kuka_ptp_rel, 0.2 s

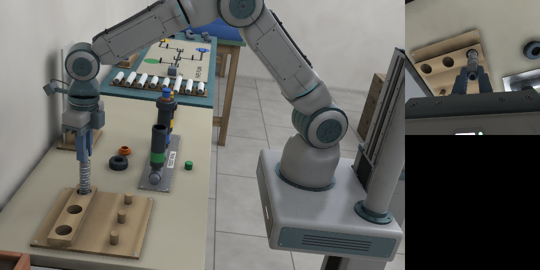R joints -12 38 -1 84 1 58 25, 627 121 953, -1 0 -100, -24 -97 0, 18. Torso joints 504. Camera 390 1003 1469, -3 -90 -44, -99 -2 12

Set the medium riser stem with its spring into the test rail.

PTP_REL {A1 0.04, A2 -0.87, A3 -0.04, A4 -0.78, A5 -0.04, A6 1.63, A7 -0.03}
GRIP(12.1)
